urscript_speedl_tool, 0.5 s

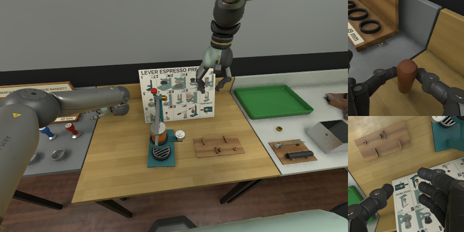R 137 310 429, 0 100 0, -99 0 15, 36, tips 0 -28 145, 23 25 146, 0 26 147, -23 26 147. L -414 559 578, -72 47 52, 59 1 81, 22, tips 0 22 143, 23 -82 143, 0 -18 145, -23 -84 142. Base. Camera 642, 0 74 67, 100 0 0

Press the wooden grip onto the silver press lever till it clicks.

speedl(in_tool([0.000, 0.000, 0.000, 0.00, 0.00, 0.00]), a=5) # right
rq_move(181) # right
set_thumb([0.000, 0.000, 0.000]) # right
set_index([0.000, 0.000, 0.000]) # right
set_middle([0.000, 0.000, 0.000]) # right
set_ring([0.000, 0.000, 0.000]) # right
speedl(in_tool([0.109, -0.002, -0.065, -0.02, 0.02, -0.01]), a=5) # left
rq_move(240) # left
set_thumb([0.000, 0.000, 0.000]) # left
set_index([0.000, 0.005, 0.002]) # left
set_middle([0.000, 0.000, 0.000]) # left
set_ring([0.000, 0.010, 0.004]) # left
set_base([0.000, 0.000, 0.000])
